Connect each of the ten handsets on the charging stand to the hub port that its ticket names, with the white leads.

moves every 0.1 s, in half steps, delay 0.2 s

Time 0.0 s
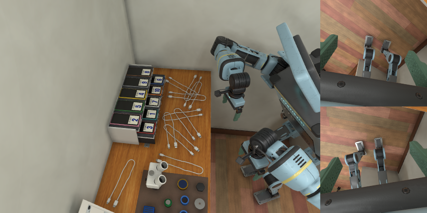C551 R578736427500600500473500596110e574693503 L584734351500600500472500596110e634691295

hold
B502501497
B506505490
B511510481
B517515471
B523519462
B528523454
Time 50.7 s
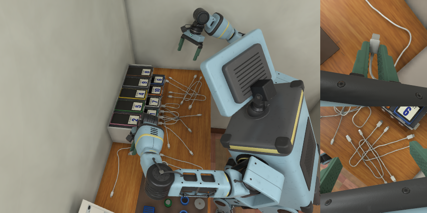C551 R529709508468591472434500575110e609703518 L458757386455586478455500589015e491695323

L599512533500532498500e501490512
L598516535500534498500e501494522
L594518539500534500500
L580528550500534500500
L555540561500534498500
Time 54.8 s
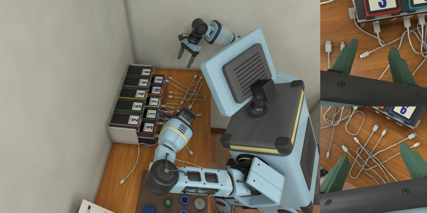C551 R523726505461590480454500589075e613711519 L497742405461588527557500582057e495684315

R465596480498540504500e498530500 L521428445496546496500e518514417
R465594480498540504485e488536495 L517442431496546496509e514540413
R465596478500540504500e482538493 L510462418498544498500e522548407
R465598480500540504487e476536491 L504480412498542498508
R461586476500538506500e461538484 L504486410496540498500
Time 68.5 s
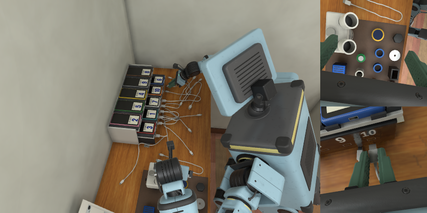C551 R504775512434574510515500599015e616732518 L506714340510591540597500476110e524707259

hold
R494500502
R488498501e488494499
R486498501
R486500503
R484500503
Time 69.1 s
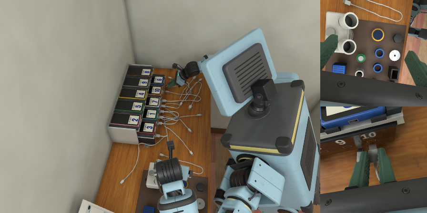C551 R502775513433574510515500599015e614731518 L506714340510591540597500476110e524707259

R478500503
R474500505
R472500505
R478500503
hold
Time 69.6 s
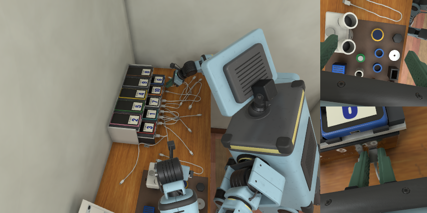C551 R499775513435575510515500599015e611731517 L506714340509591540597500476110e524707259

hold
R488498501
R494500500502500506510
R496498500502500506507
R498502500
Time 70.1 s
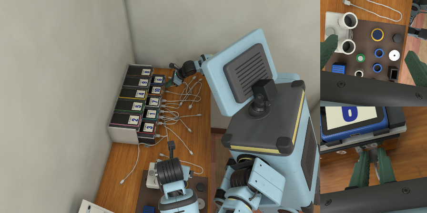C551 R499775513435575510515500599015e611731517 L506714340509591540597500476110e524707259

hold
R502500498
R518486493500502500500
R535474486500506502500
R529478469502516508500
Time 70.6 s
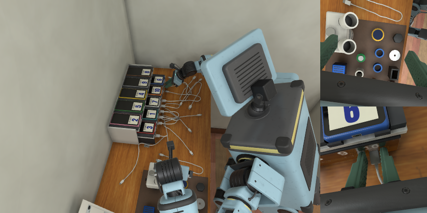C551 R499775513433574511515500599022e613731517 L505714340510591540597500476110e524707259

R516492457502524510500
R504498468502518508500
hold
R500500500
hold
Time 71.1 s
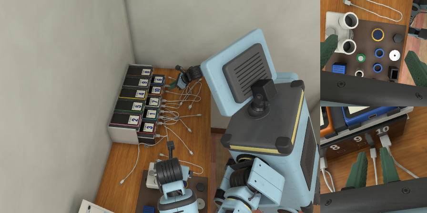C551 R504771505431569521529500596022e615733518 L505714340510591540597500476110e524707259

hold
hold
R500526494498504500497e496506498
R502548490498508498500
R502550492
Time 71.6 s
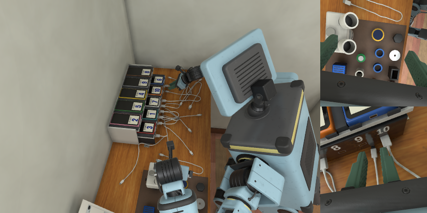C551 R504773505431569521530500595021e615733517 L506714340510591540597500476110e524707259

R496536498
R482520505
R469506511
R498504502
hold
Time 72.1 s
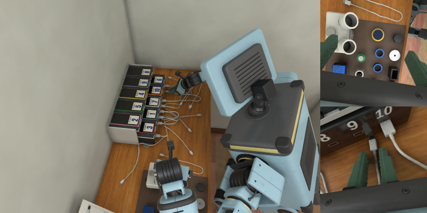C551 R504780504432570523532500595019e614737516 L506714340510591540597500476110e524707259

R500500500
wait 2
R498498500
R496496502
R488496503
R482498507
R482498505
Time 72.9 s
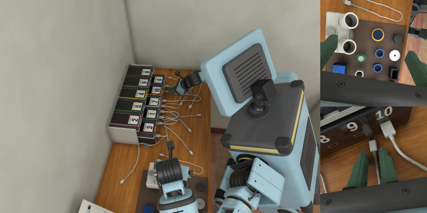C551 R503780504432570523532500595019e613737516 L506714340510591540597500476110e524707259

R488500503
R496506502
R500512500
hold
R500508500
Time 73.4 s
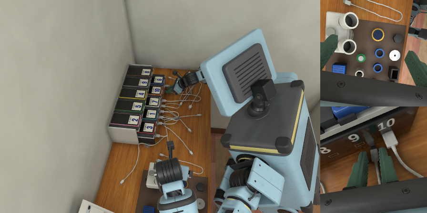C551 R500781506432570523532500595019e611738515 L506714340510591540597500476110e524707259

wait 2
R500508500500500500481
hold
R500508500498500498500
hold
R502498490
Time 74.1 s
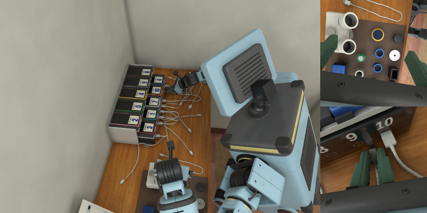C551 R500781506432569524532499595011e611738515 L506714340510591540597500476110e524707259

R509478478
R510456462500496500500
R505442442500492500500
R500446426500490498500e476480499
R496458418500488498500e466484494
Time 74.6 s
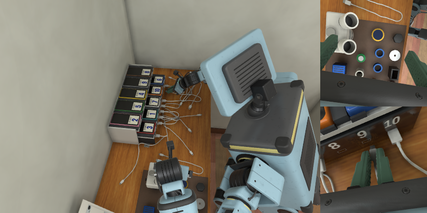C551 R502774500432570522530500595011e610736516 L506714340510591540597500476110e524707259

R494470414500488498500e461494488
R494474414498490500500e457496484
R494472414498490500500
R496476414500490498500
R487482429500492500500
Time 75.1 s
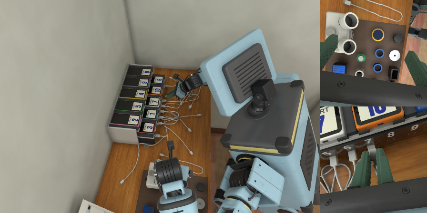C551 R500764477430570514520500598011e600733513 L506714340510591540597500476110e524707259

R472490465500494500500
R471498489
hold
hold
hold
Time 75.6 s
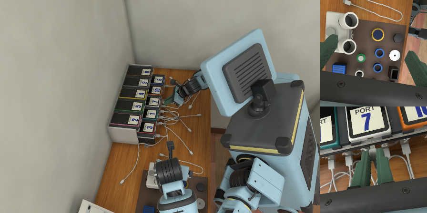C551 R495761465430571510515500599011e591733508 L505714340510591540597500476110e524707259

hold
hold
R492500502
R486498503
R484498503
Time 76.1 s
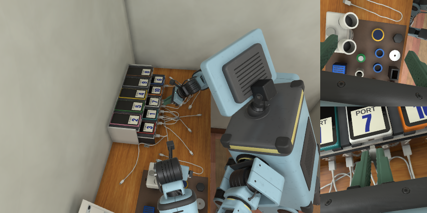C551 R495761465430571510515500599011e591733508 L506714340510591540597500476110e524707259

R486498503
R484500503
R482500503
R478500505
R478500505
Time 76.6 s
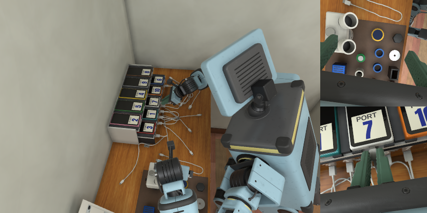C551 R492761465431572510515500599011e589733507 L506714340509591540597500476110e524707259

R484500503
R484498505e496494500
hold
hold
R490498504
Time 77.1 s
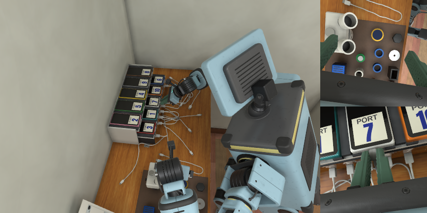C551 R491761466432572510515500599011e588732507 L506714340509591540597500476110e524707259

R496498502502500506510
R498500502500500504507
hold
hold
R504496502502502502500
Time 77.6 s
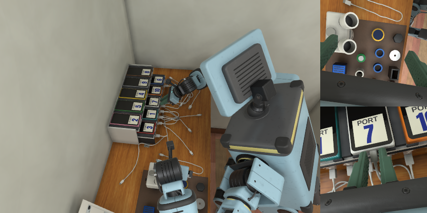C551 R490761466431571510515500599018e588732507 L505714340510591540597500476110e524707259

R523484511500510500500
R543474524498520496500
R554480553498536492500
R558494579497552488503e521486515
R560500589495560488500e523486515
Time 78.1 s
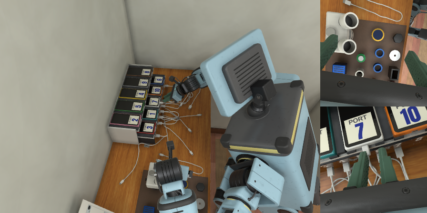C551 R499757472435573520530500595018e592730509 L506714340510591540597500476110e524707259

R562500591493562488500e521490513
R560500589492562490500e520494511
R562502589492564490500e518494509
R562500587490564492500e523496511
R562500585488562491503e523494511
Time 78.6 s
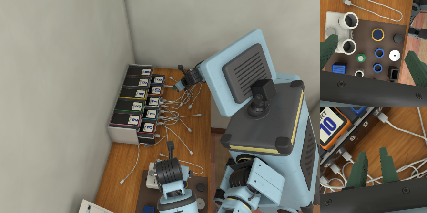C551 R515757496462581546577500564021e598728513 L506714340510591540597500476110e524707259

R562500583488560493500e525480513
R560500581488562495500e531464517
R560504579488562497500e531460516
R559512575486560497504e533468514
R553530571486560499500e528490509
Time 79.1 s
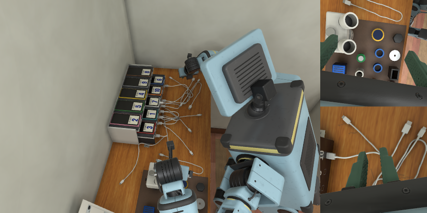C551 R532757518495587549600500510021e606722517 L506714340510591540597500476110e524707259

R549548562488560501500e522514505
R545562556488558501500e522522503
R540560550490552504500
R523538529494532504500
R508514510
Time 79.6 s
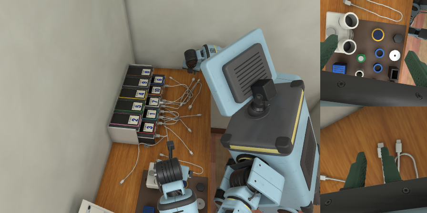C551 R546770535517592534590500456025e613724519 L505714340510591540597500476110e524707259

hold
hold
R497514480500494498500
R494528462500490498500
R494538468
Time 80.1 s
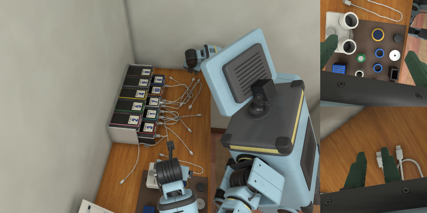C551 R546773535518593533588500453025e613725519 L506714340510591540597500476110e524707259

R497538484502496500500
R498534494
R500524498
R500514498
hold
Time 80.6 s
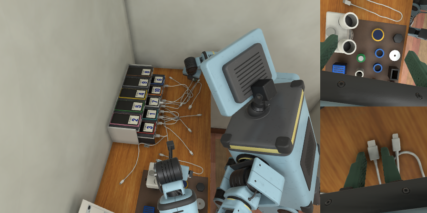C551 R546781530517592535590500457025e613729518 L506714340510591540597500476110e524707259

R500508500498500500500
hold
R500508500498500500475
hold
hold
hold
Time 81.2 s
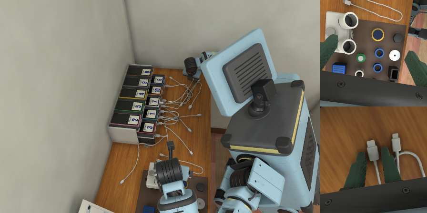C551 R546781530517593534590499457016e613729518 L506714340509591540597500476110e524707259

R498502500500498502500
R492476498500482502500
R484448491500464500500
R475444479502450500500e504470506
R467460468502442500500
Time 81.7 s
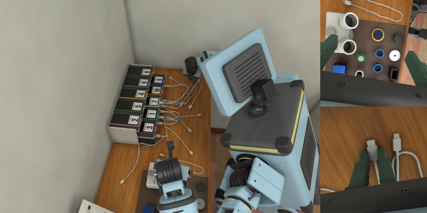C551 R544776529512593536595500469015e614727518 L505714340510591540597500476110e524707259

R456478460500436500500
R448490453500436500500
R446498447500438500500
R447500445500438500500
R447500445500436500500e480496495
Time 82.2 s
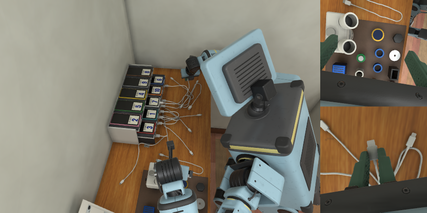C551 R532770518490592537596500527015e611724518 L505714340510591540597500476110e524707259

R449500445500436502500e482494495
R449500445500438502500e478498493
R449502445500438500500
R449502443500436500500
R451506446500438502500
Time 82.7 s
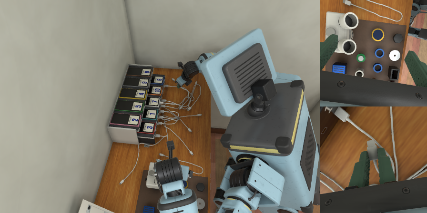C551 R517770503471592525564500577015e605724516 L506714340510591540597500476110e524707259

R454518450500438502500
R458528456500442502500
R457524474500460500500e473506487
R460514492500482500500
R476506501
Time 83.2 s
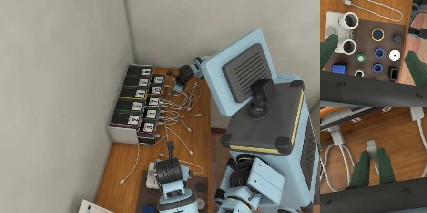C551 R505775491462592507517500598015e598727513 L506714340510591540597500476110e524707259

R494502500
R500498500
hold
hold
R494500502
R488500501
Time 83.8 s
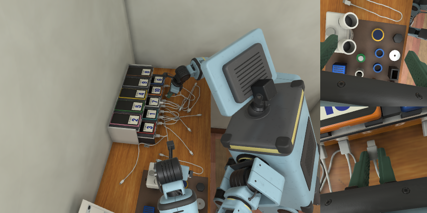C551 R502776491462592506515500599015e595727512 L506714340510591540597500476110e524707259

R486500501
R486500501
R484500503
R478498503
R474498505
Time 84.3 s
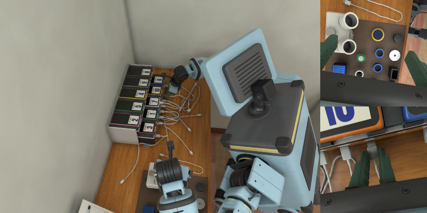C551 R499776491462592506515500599015e593727510 L506714340510591540597500476110e524707259

R472500505
R480500503
R480500503
hold
hold
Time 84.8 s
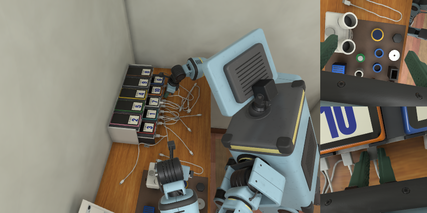C551 R497776492465593505515500599015e590727509 L506714340509591540597500476110e524707259

R488500501
R496500500502500508510
R496500500502500506507
hold
hold
